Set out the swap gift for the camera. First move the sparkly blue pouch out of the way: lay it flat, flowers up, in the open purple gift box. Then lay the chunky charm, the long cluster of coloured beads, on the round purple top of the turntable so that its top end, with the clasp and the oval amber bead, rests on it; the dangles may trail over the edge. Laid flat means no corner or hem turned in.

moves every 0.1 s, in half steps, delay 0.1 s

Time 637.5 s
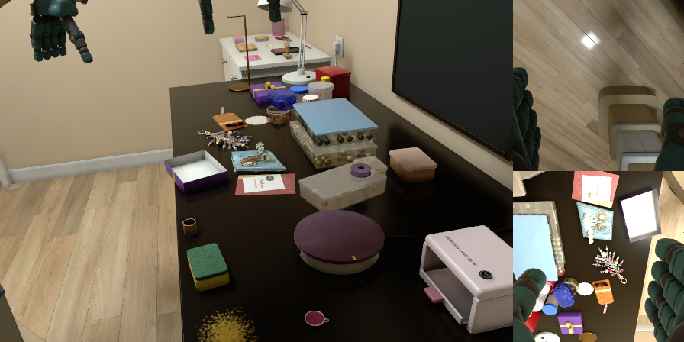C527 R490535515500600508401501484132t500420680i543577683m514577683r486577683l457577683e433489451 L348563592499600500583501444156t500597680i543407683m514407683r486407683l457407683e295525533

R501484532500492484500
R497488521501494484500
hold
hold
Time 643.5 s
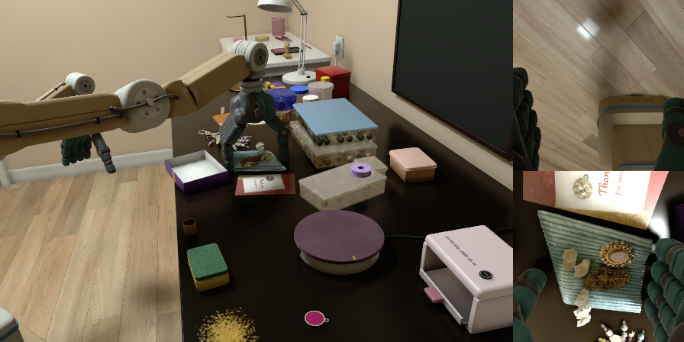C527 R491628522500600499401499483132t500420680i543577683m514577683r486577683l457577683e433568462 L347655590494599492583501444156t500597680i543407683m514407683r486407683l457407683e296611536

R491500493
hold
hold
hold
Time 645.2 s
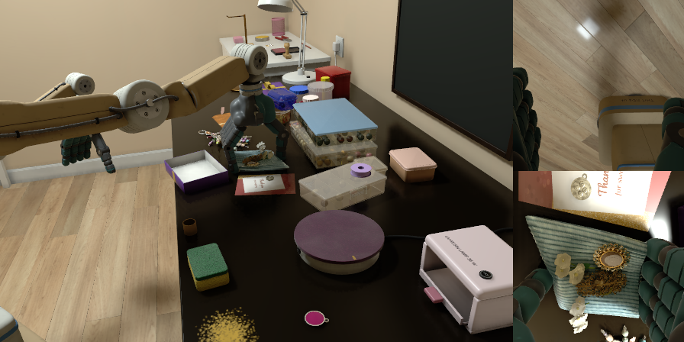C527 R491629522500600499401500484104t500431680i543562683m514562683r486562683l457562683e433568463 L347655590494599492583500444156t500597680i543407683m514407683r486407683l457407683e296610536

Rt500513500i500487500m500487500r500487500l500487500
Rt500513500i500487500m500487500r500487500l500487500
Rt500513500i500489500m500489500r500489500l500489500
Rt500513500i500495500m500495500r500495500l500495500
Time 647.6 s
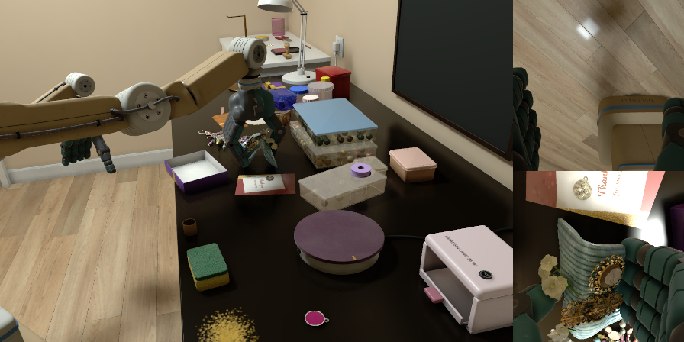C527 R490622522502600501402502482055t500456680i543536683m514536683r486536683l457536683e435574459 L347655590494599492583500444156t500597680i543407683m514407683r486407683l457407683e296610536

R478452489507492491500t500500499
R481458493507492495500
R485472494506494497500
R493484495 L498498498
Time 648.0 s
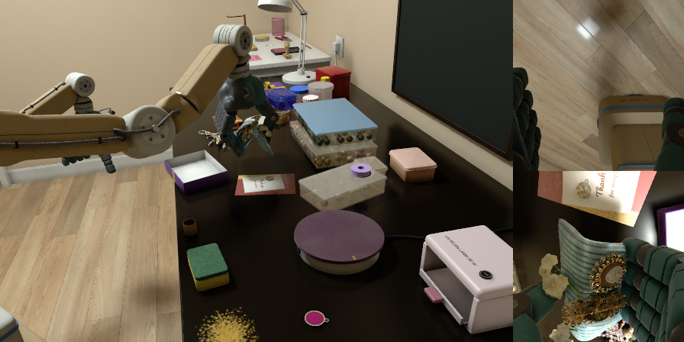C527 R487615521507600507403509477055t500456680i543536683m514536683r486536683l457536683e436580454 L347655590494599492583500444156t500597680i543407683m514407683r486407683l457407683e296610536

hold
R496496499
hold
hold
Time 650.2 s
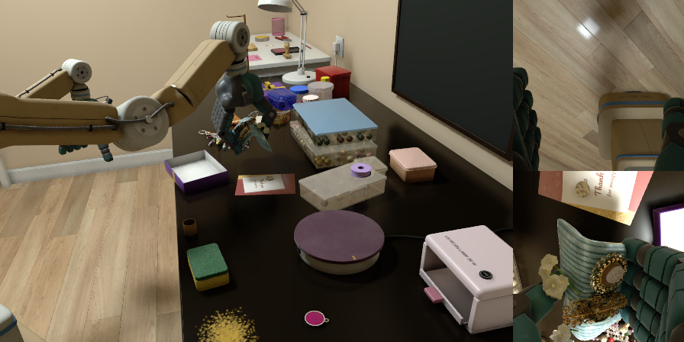C527 R486613520507599507403509476055t500455680i543536683m514536683r486536683l457536683e433571452 L347642590494599492583500444156t500597680i543407683m514407683r486407683l457407683e297595535

Re485460508 L498456498e508444501
Re485458510 L498454498e508442501
Re485456510 L498452498e509442503
Re487456510 L498452498e509442503
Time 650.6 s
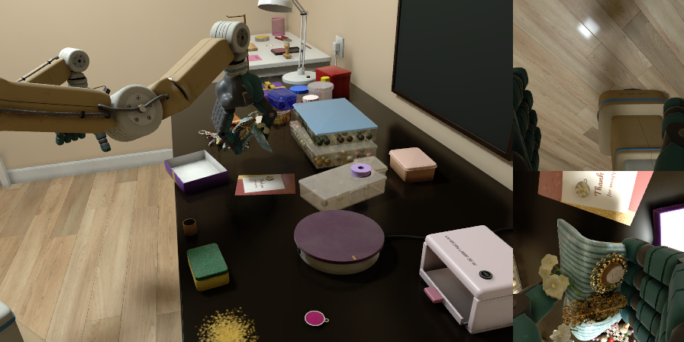C527 R486613520507599507403509476055t500455680i543536683m514536683r486536683l457536683e431565451 L347633590494599492583500444156t500597680i543407683m514407683r486407683l457407683e297584534

Re488456512 L498454498e506442501
Re488452512 L498456498e508444501
Re488452514 L496458499e508444501
R493494497e488452514 L496460499e508446501
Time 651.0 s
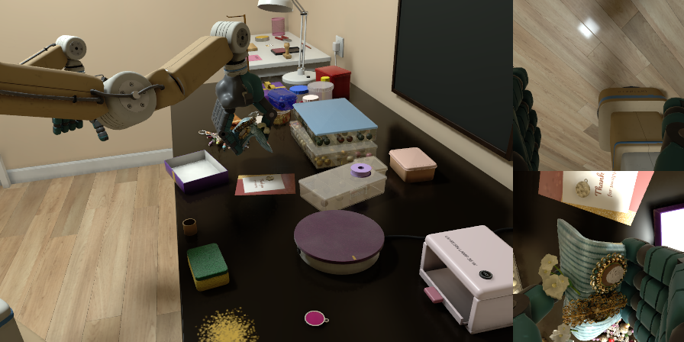C527 R486613520507599507403509476055t500455680i543536683m514536683r486536683l457536683e429558451 L347624590494599492583501444156t500597680i543407683m514407683r486407683l457407683e297575534

Re488450514 L497460496e508446501
Re488446516 L497460496e508444501
R495494497e489442518 L498462498e508444501
Re489440520 L498466498e508444501
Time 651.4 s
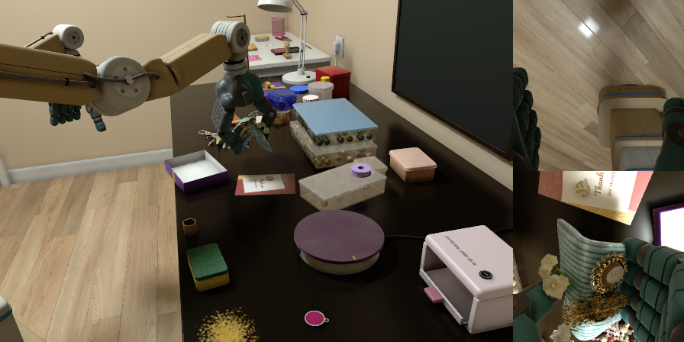C527 R486613520507599507403509476055t500455680i543536683m514536683r486536683l457536683e427550451 L347616590494599492583501444156t500597680i543407683m514407683r486407683l457407683e297565533

R493492495e489440520 L498468498e508448501
Re491446520 L495472497e510456500
Re493454519 L497476496e509462505
L498482498e509470505
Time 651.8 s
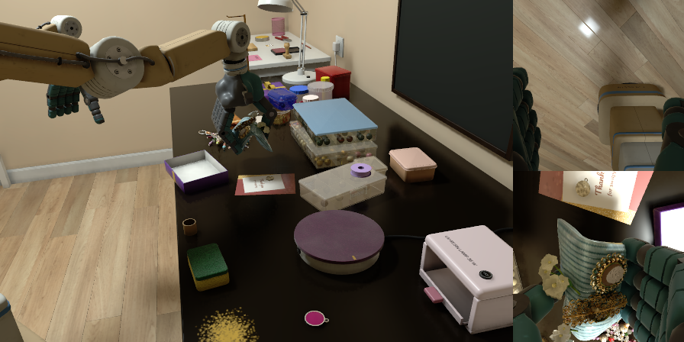C527 R486613520507599507403509476055t500455680i543536683m514536683r486536683l457536683e426543452 L347610590494599492583501444156t500597680i543407683m514407683r486407683l457407683e297558533

R493492495 L498484498e509474507
L496488499e509478505
hold
hold
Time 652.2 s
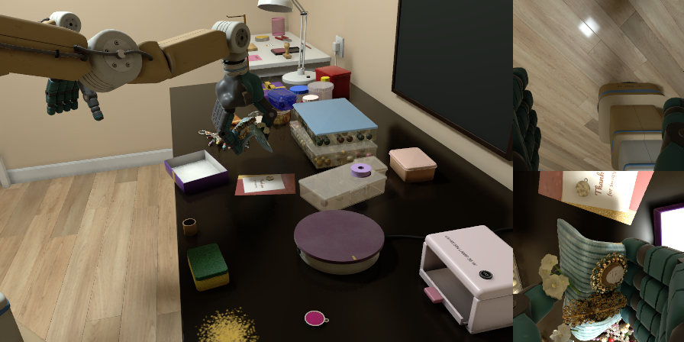C527 R486613520507599507403509476055t500455680i543536683m514536683r486536683l457536683e425542453 L347608590494599492583501444156t500597680i543407683m514407683r486407683l457407683e297556533

R491492493
R485492492500498500500
R472492490498494500500
R453494485496490503500
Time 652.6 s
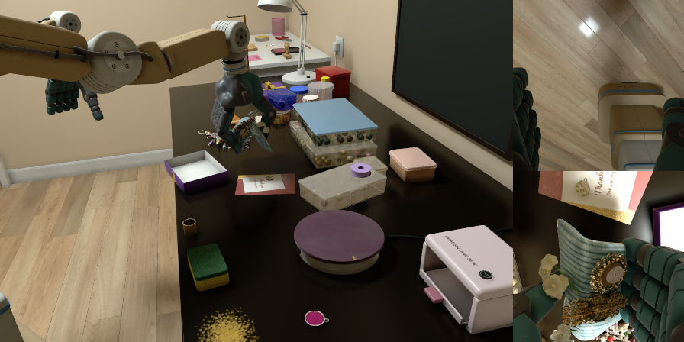C527 R485613520507599507404509475055t500455680i543536683m514536683r486536683l457536683e425545451 L347608591494599492583501444156t500597680i543407683m514407683r486407683l457407683e297556533

R436492482496486503500
R428492479494482503500
R426492477495480505500 L497496496
R424494479495480505500
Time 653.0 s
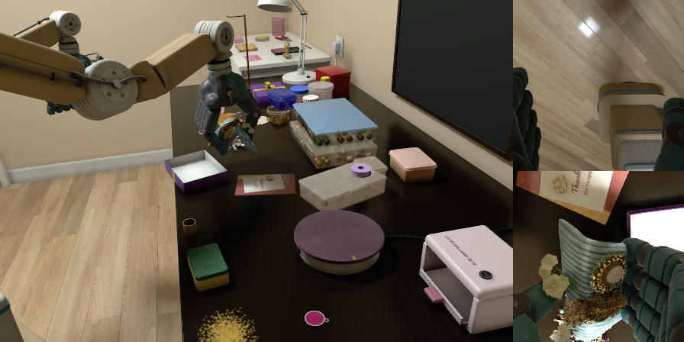C527 R474612517506600505406507465055t500455680i543536683m514536683r486536683l457536683e422555446 L347608590494599492583501444156t500597680i543407683m514407683r486407683l457407683e297556533

R426494479493482505500
R428496481493482505500
R434502482495484505500
R445512486497490505500
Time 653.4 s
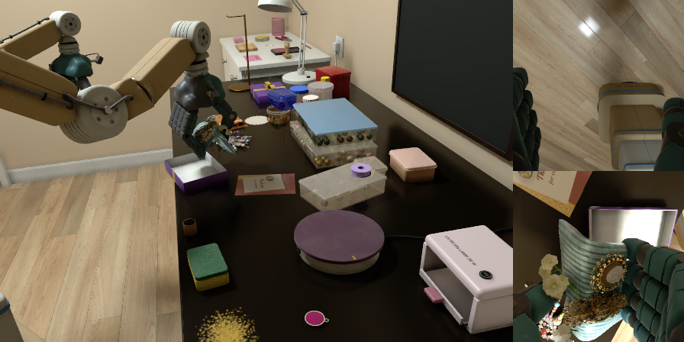C527 R457612512502600501413503451055t500455680i543536683m514536683r486536683l457536683e415567441 L347608590494599492583501444156t500597680i543407683m514407683r486407683l457407683e297556533

R460518490
R475522494498498502500
R487524496
R493518497
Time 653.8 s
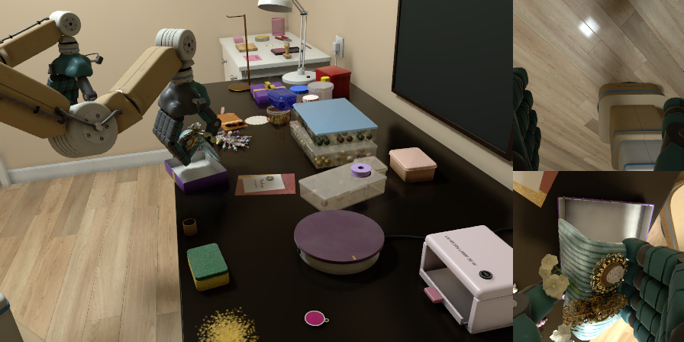C527 R449616511501600500415501448055t500455680i543536683m514536683r486536683l457536683e411572440 L347608590494599492583501444156t500597680i543407683m514407683r486407683l457407683e297556533

R498510498
hold
hold
hold
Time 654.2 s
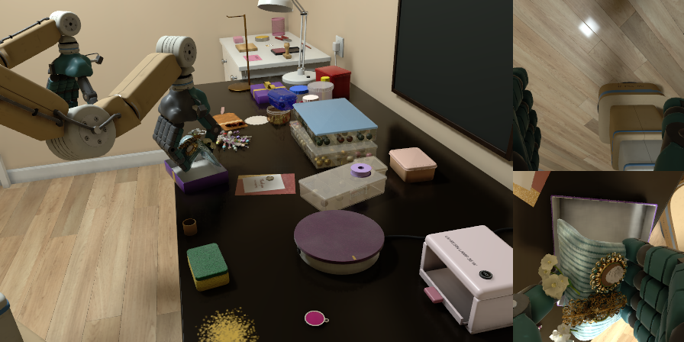C527 R449619511500600500415500448055t500455680i543536683m514536683r486536683l457536683e410572440 L347608590494599492583501444156t500597680i543407683m514407683r486407683l457407683e297556533

hold
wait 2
R500496498
hold
hold
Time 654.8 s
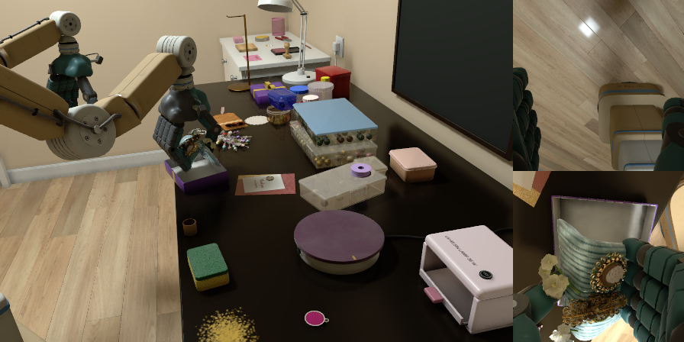C527 R449619511500600500415500448055t500455680i543536683m514536683r486536683l457536683e410572440 L347608590494599492583501444156t500597680i543407683m514407683r486407683l457407683e297556533

hold
Rt500498501i500503501m500503501r500503501l500503501
Rt500487502i500515502m500515502r500515502l500515502
Rt500475501i500529501m500529501r500529501l500529501
Rt500473500i500530499m500530499r500530499l500530499
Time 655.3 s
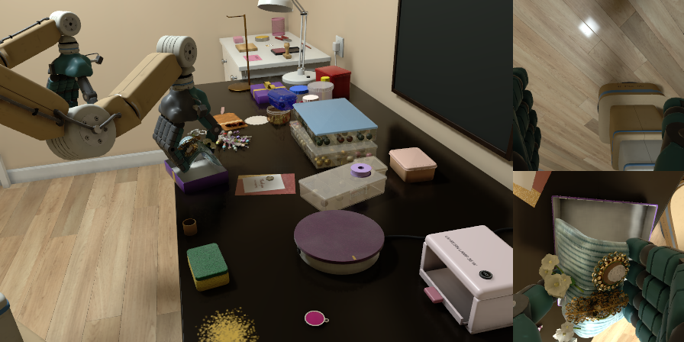C527 R449619511500600500415500448079t500446681i543551685m514551685r486551685l457551685e410572440 L347608590494599492583501444156t500597680i543407683m514407683r486407683l457407683e297556533

Rt500476498i500521498
Rt500487499
Rt500494500
Rt500499500
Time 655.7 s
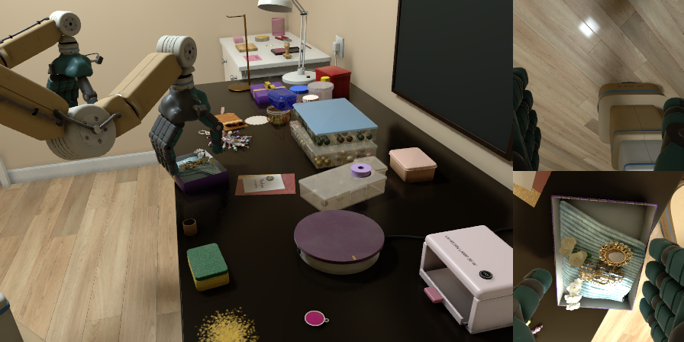C527 R449619511500600500415500448119t500426681i543570683m514570683r486570683l457570683e410572440 L347608590494599492583501444156t500597680i543407683m514407683r486407683l457407683e297556533

Ri500501500m500501500r500501500l500501500
hold
hold
R497484496
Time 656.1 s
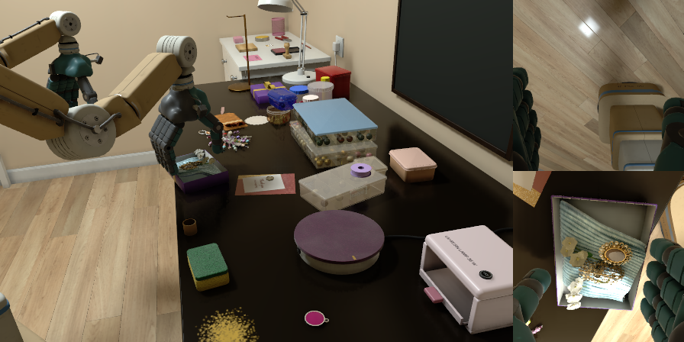C527 R449619511500600500415500448119t500426681i543571683m514571683r486571683l457571683e410572440 L347608590494599492583501444156t500597680i543407683m514407683r486407683l457407683e297556533

R499472496
R510462500
R523458503500504500500
R544468507500508500500
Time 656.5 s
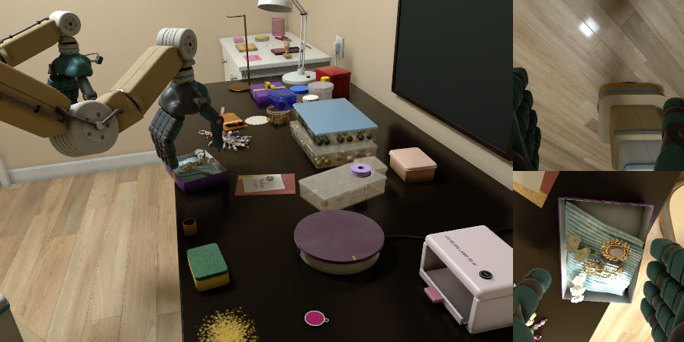C527 R451613511500600500414500448119t500426681i543571683m514571683r486571683l457571683e412570440 L347608590494599492583501444156t500597680i543407683m514407683r486407683l457407683e297556533

R560488509500508500500
R554508508500508500500
R537522504
R516530500
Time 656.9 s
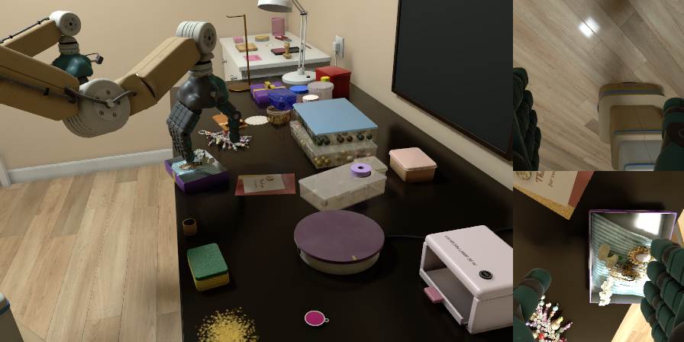C527 R463614513499600500411499454119t500426681i543571683m514571683r486571683l457571683e419561444 L347608590494599492583501444156t500597680i543407683m514407683r486407683l457407683e297556533

R504532497
R498530498
R496524499
R496516499
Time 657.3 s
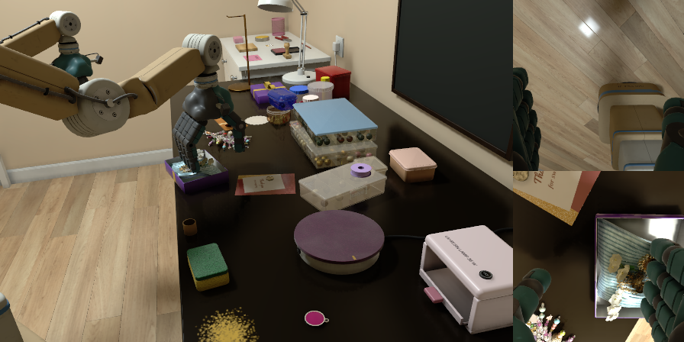C527 R464620513500600500411500454119t500426681i543571683m514571683r486571683l457571683e418562444 L347608590494599492583501444156t500597680i543407683m514407683r486407683l457407683e297556533

R497510496
R497504496
hold
hold
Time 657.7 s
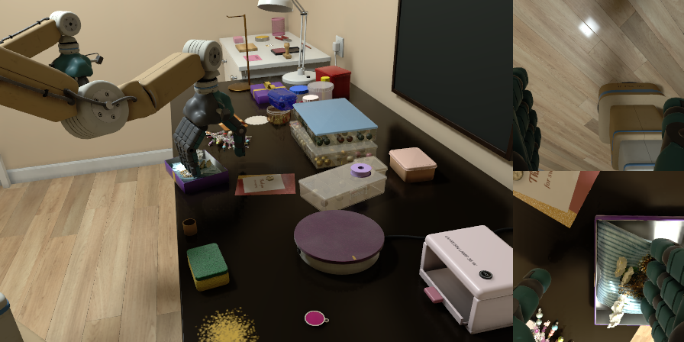C527 R464623513500600500411500454119t500426681i543571683m514571683r486571683l457571683e417563444 L347608590494599492583501444156t500597680i543407683m514407683r486407683l457407683e297556533

hold
R496486499t500494500i500506500m500506500r500506500l500506500
R496474499t500489500i500511500m500514500r500511500l500511500
R498456498t500487501i500510501m500516500r500510501l500510501
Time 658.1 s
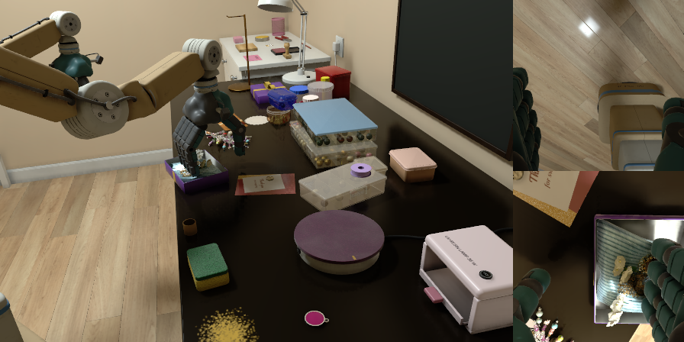C527 R464621513500600500411500454129t500422681i543577684m514577684r486577684l457577684e417562444 L347608590494599492583501444156t500597680i543407683m514407683r486407683l457407683e297556533

R496444501500502500500t500485501i500515500m500517500r500515500l500515500
R486444514502502500500t500490501
R472454529506504501500i500508499r500508499l500508499
R453466552510504500500t500495499i500503500r500503500l500503500
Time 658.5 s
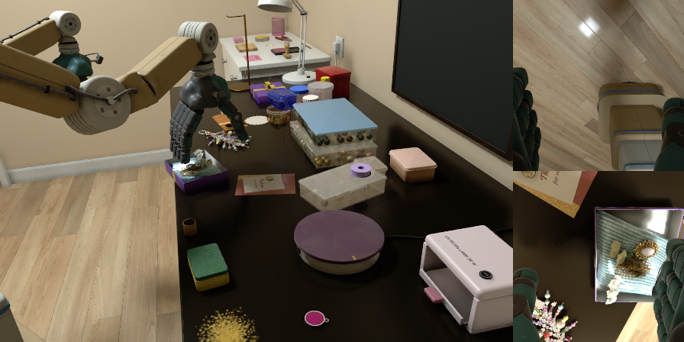C527 R461610517500600502411501455156t500407682i543592683m514592683r486592683l457592683e418560445 L347608590494599492583501444156t500597680i543407683m514407683r486407683l457407683e297556533

R442478570512506500500
R435486579514508502500
R435490579514508502500
R438496581516506501500
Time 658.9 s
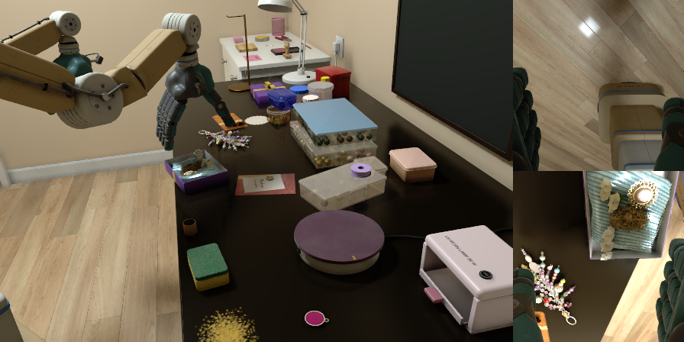C527 R448607533500599512408505460156t500404681i543593684m514593684r486593684l457593684e411560453 L347608591494599492583501444156t500597680i543407683m514407683r486407683l457407683e297556533

R440506582516506501500
R446516585518506501500
R451524587518506501500
R453528586518504501500
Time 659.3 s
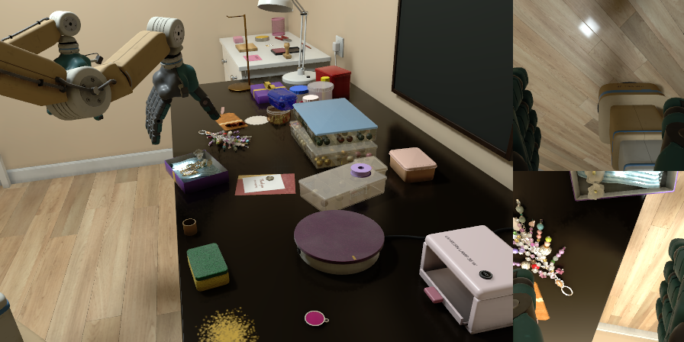C527 R437612553500597524406508466156t500404680i543593684m514593684r486593684l457593684e403557461 L347608591494599492583501444156t500597680i543407683m514407683r486407683l457407683e297556533

R452528584518504501500
R455524576516506501500
R458520569516506501500
R468516552514504502500
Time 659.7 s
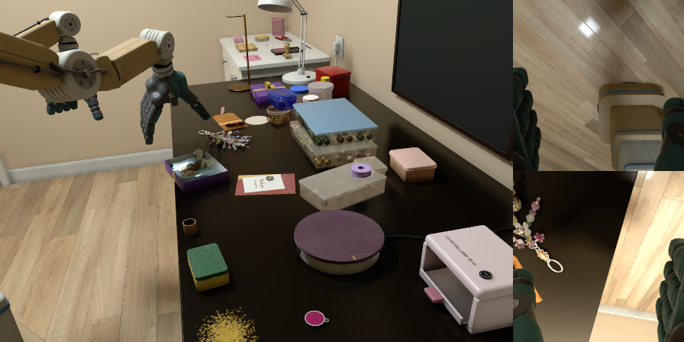C527 R428617569500594533405510470156t500404680i543593684m514593684r486593684l457593684e398552468 L347608591494599492583501444156t500597680i543407683m514407683r486407683l457407683e297557533

R475510534512502500500
R486502514
hold
hold
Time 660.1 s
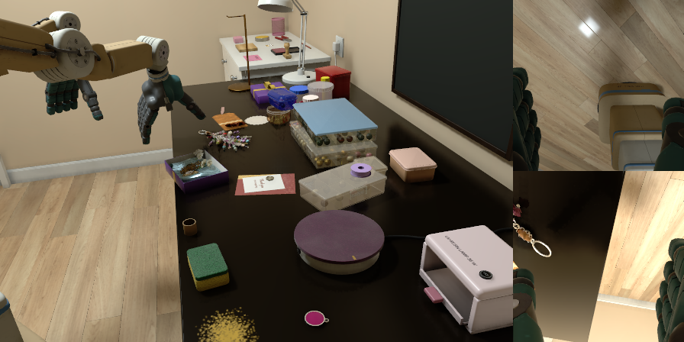C527 R424620578500592539405512471156t500404680i543593684m514593684r486593684l457593684e395541475 L347608591494599492583500444156t500597680i543407683m514407683r486407683l457407683e297557533

hold
hold
hold
Re501492504 L499500496
R496492486e502502500 L499506496
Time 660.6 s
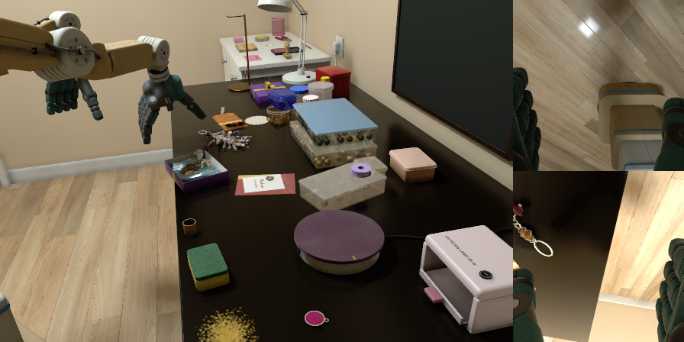C527 R424620578500592539405512471156t500404680i543593684m514593684r486593684l457593684e395542475 L347608591494599492583500444156t500597680i543407683m514407683r486407683l457407683e297557533

Re502512500 L499510496e509502505
Re504514501 L499512496e509504507
Re504516501 L499514496e509508507
Re505516503 L499518496e509512505
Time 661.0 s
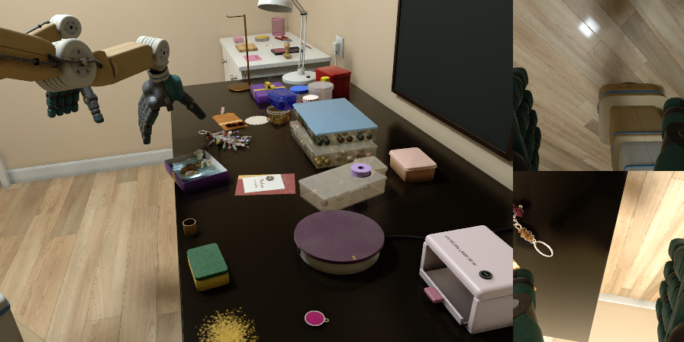C527 R424620578500592539405512472156t500404680i543593684m514593684r486593684l457593684e395550473 L347612591494599491583500444156t500597680i543407683m514407683r486407683l457407683e297561533

Re505518505 L499524496e507516505
R497492492e505518507 L499528496e507520505
Re505520507 L499530496e507524505
Re507520509 L499532494e507526507
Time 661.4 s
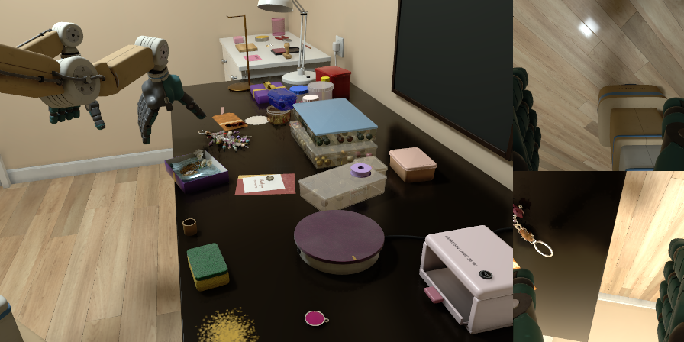C527 R424620577500592539405512472156t500404680i543593684m514593684r486593684l457593684e396559472 L347618591494599492583500444156t500597680i543407683m514407683r486407683l457407683e297568533

Re507522509 L499534494e507530507
Re508524511 L499536496e507532507
Re508524511 L499538496e507534509
Re510524513 L499540496e507536507
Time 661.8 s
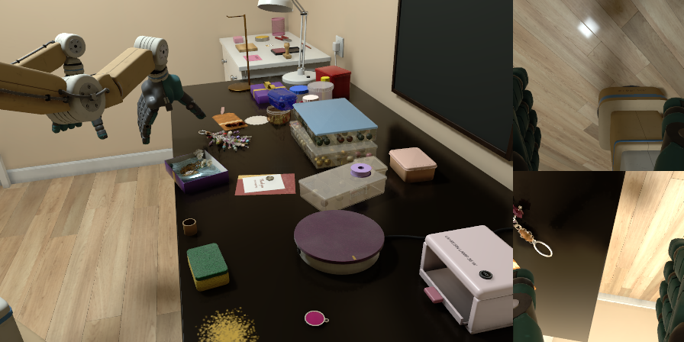C527 R424620577500592539405512472156t500404680i543593684m514593684r486593684l457593684e397568473 L347627591494599491583500444156t500597680i543407683m514407683r486407683l457407683e297578533

Re510524513 L499540496e507538507
Re510524513 L499542496e505540507
Re512522514 L499542496e507538507
Re510522515 L499542496e507538507
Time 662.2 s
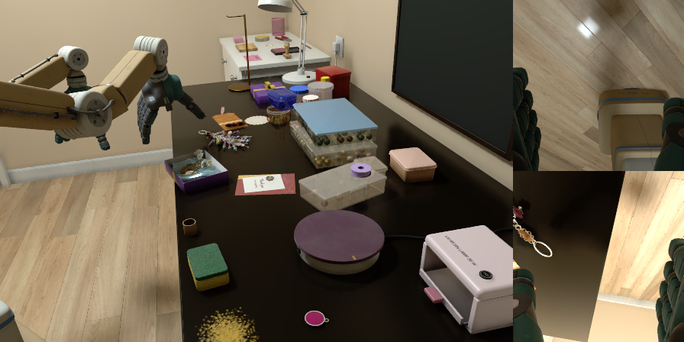C527 R424620577500592539405512472156t500404680i543593684m514593684r486593684l457593684e399577474 L347637590494599492583500444156t500597680i543407683m514407683r486407683l457407683e297589534

Re510528515 L499540496e507542509
Re510518513 L499528496e507530509
R499494496502500500500e505498509 Le509502509
Re508518511 L499518496e510520513
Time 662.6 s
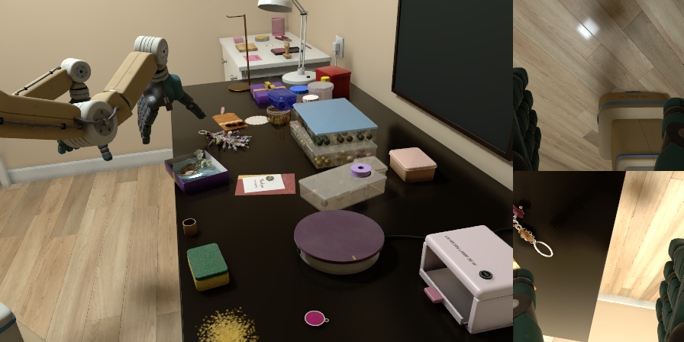C527 R424619577500592539405512472156t500404680i543593684m514593684r486593684l457593684e399580475 L347644590494600492583500444156t500597680i543407683m514407683r486407683l457407683e296595534

Re510524515 L500534498e508536511
Re511518517 L500536498e507538509
Re511518517 L500532498e507536509
Re511518517 L499532496e507538509
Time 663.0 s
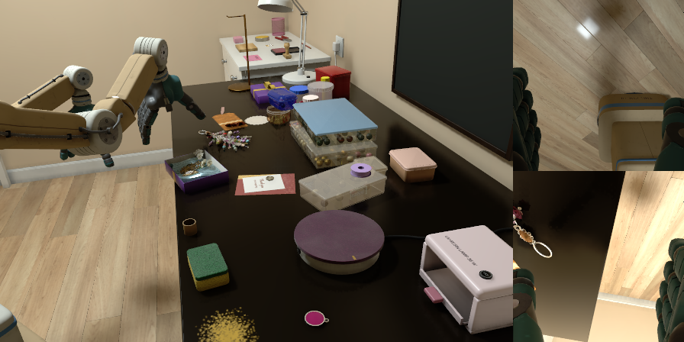C527 R424620577500592540405512472156t500404680i543593684m514593684r486593684l457593684e401588476 L347651590494599491583500444156t500597680i543407683m514407683r486407683l457407683e296605535

Re511518517 L499528496e508538511
R497498496e511518517 L500526498e508536511
Re508512515 L500526500e508528511
Re508506511 L500528498498500500500e509520507
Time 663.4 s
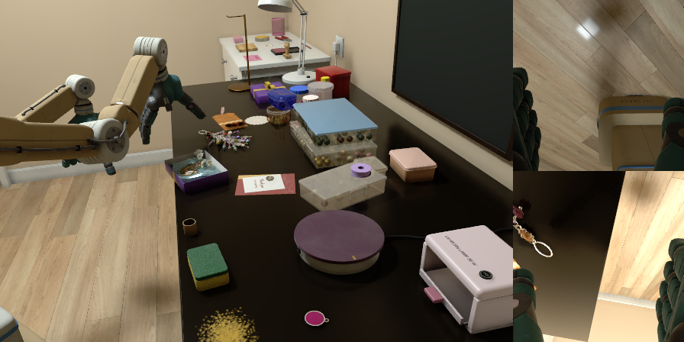C527 R424620577500592540405512472156t500404680i543593684m514593684r486593684l457593684e403594479 L347659591494599492583500444156t500597680i543407683m514407683r486407683l457407683e296615536

Re506502511 L499526496e509514505
Re505502509 L499522494e509512503
R499500496 L499518494e509510505
L499510496e509502505
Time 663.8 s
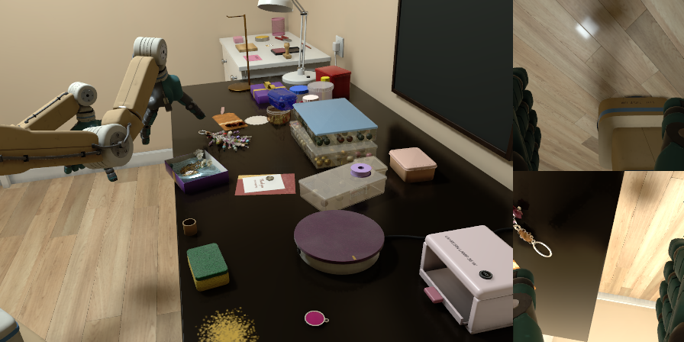C527 R424620577500592540405512472156t500404680i543593684m514593684r486593684l457593684e404597480 L347664590494599491583500444156t500597680i543407683m514407683r486407683l457407683e296619536

L499504496e509496505
L499498496500500500500e509492505
hold
hold
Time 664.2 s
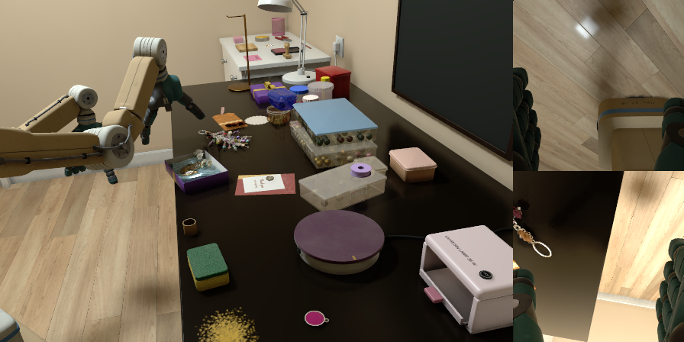C527 R424620577500592540405512472156t500404680i543593684m514593684r486593684l457593684e404597480 L347666590494599490583500444156t500597680i543407683m514407683r486407683l457407683e296620536

hold
R502506498
R502514498
R499528496
R500536498
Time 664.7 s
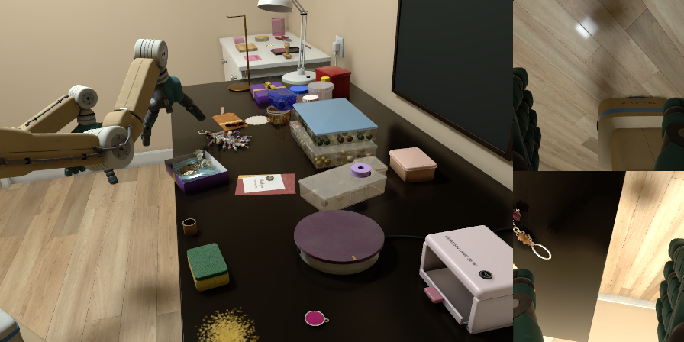C527 R424622577500592540405512472156t500404680i543593684m514593684r486593684l457593684e404599479 L347666590494599490583500444156t500597680i543407683m514407683r486407683l457407683e296620536

R500540498
R500534498
R499524496
R499516496
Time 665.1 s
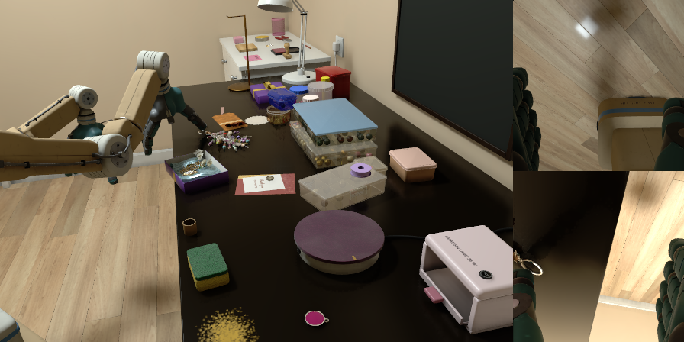C527 R424630578500592540405512472156t500404680i543593684m514593684r486593684l457593684e403602478 L347666590494599490583500444156t500597680i543407683m514407683r486407683l457407683e296620536

R499510496
R499506496
hold
hold
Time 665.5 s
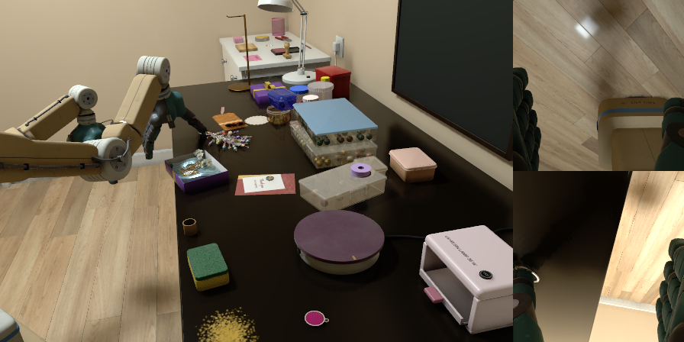C527 R424633577501592540405513472156t500403680i543593684m514593684r486593684l457593684e402604477 L346666590494599490583500444156t500597680i543407683m514407683r486407683l457407683e296620536

hold
R496500488 L500496498
R495500479
R491500465
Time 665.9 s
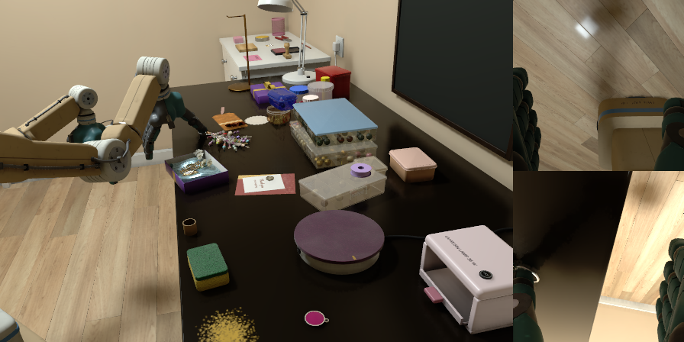C527 R424633577501592540405513472156t500403680i543593684m514593684r486593684l457593684e402606476 L347666590494599490583500444156t500597680i543407683m514407683r486407683l457407683e296620536

R487500453
R484502448
R484502448
R484500448
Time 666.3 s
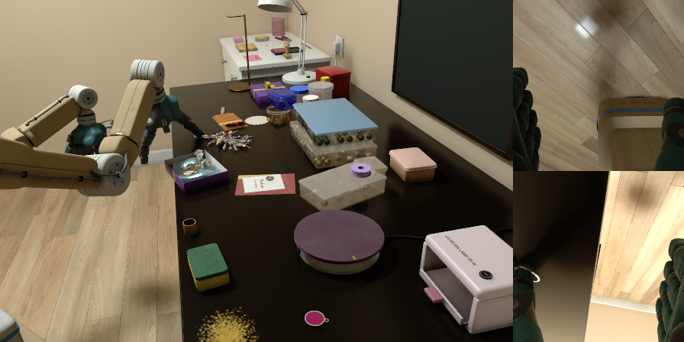C527 R421633568501591541405513472156t500403680i543593684m514593684r486593684l457593684e401614471 L347666590494599490583500444156t500597680i543407683m514407683r486407683l457407683e296620536

R484500448t500502501
R484500448
R484500452
R488500461
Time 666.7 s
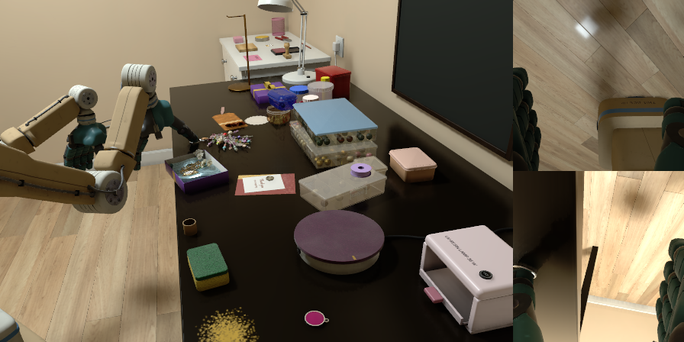C527 R418633557501591541405513472156t500403680i543593684m514593684r486593684l457593684e399622466 L347666590494599490583500444156t500597680i543407683m514407683r486407683l457407683e296620536

R490502473
hold
R497500492t500503501
R499500496
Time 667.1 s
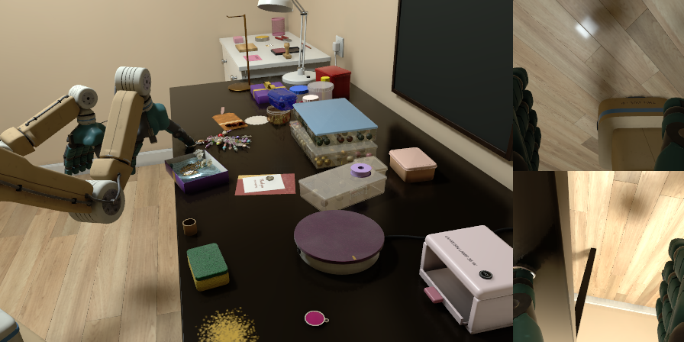C527 R416633553501591541405513472156t500403680i543593684m514593684r486593684l457593684e398623465 L347666590494599490583500444156t500597680i543407683m514407683r486407683l457407683e296620536

hold
R499500496498500502500t500504501i500499500m500499500r500499500l500499500
R500496498t500508501i500493500m500493500r500493500l500493500
R500488500t500513501i500488500m500488500r500488500l500488500
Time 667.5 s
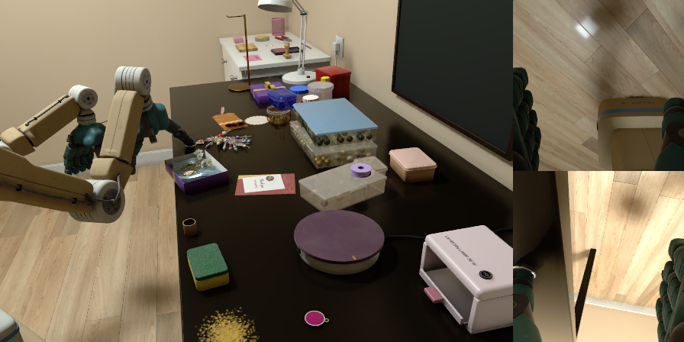C527 R416633553501592540405513472156t500403680i543593684m514593684r486593684l457593684e398623465 L347666590494599490583500444156t500597680i543407683m514407683r486407683l457407683e296620536

R500476502498502502500t500513501i500489500m500489500r500489500l500489500
R503464506499504504500t500511499i500489499m500489499r500489499l500489499
R507462509497512507500t500510499i500489499m500489499r500489499l500489499
R514470510495518509500t500510500i500489500m500489500r500489500l500489500
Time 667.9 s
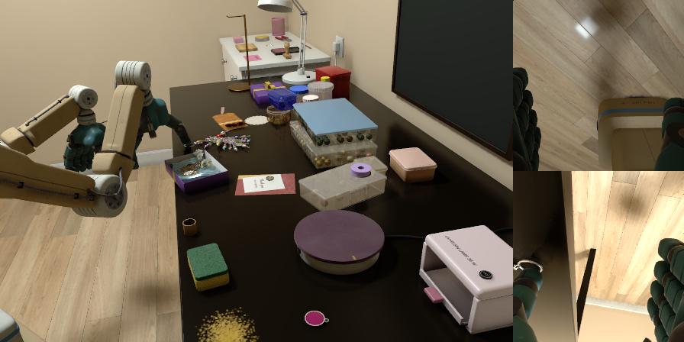C527 R417629554500592539404512473137t500416681i543579684m514579684r486579684l457579684e400620467 L347666590494599490583500444156t500597680i543407683m514407683r486407683l457407683e296620536

R518476509495524509500t500511500i500488500m500488500r500488500l500488500
R520478511496526511500t500511500i500488500m500488500r500488500l500488500
R520480511494528513500t500511500i500488500m500488500r500488500l500488500
R520480511492528513500t500511500i500488500m500488500r500488500l500488500
